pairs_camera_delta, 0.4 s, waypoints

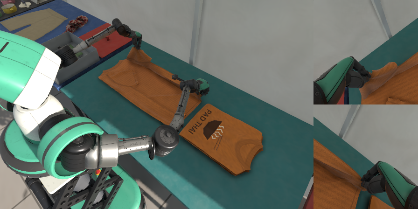R 243 -71 1116, 18 52 84, 66 -70 29, 0, tips 15 40 124, 22 51 126, 5 50 126, -12 47 122, -27 49 109. L -123 -374 1262, 5 62 78, -67 61 -44, 0, tips 13 -44 124, 22 -48 125, 5 -52 126, -13 -47 122, -28 -49 109. Base. Camera 902, -5 -63 -77

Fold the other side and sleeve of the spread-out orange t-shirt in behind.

R: position x=-17 y=+14 z=-10 rotation rx=+4.8 ry=+3.3 rz=-3.0 grip=+1 thumb thumb_x=+6 thumb_y=+43 thumb_z=-27 index index_x=-4 index_y=-27 index_z=-15 middle middle_x=+0 middle_y=-14 middle_z=-8 ring ring_x=+0 ring_y=+0 ring_z=+0 little little_x=+0 little_y=+0 little_z=+0 | L: position x=-39 y=+40 z=-16 rotation rx=+6.8 ry=+4.3 rz=-4.1 thumb thumb_x=+8 thumb_y=-40 thumb_z=-25 index index_x=-4 index_y=+24 index_z=-14 middle middle_x=+0 middle_y=+15 middle_z=-8 ring ring_x=+0 ring_y=+0 ring_z=+0 little little_x=+0 little_y=+0 little_z=+0 | base forward=+0 left=+0 turn_left=+0.0
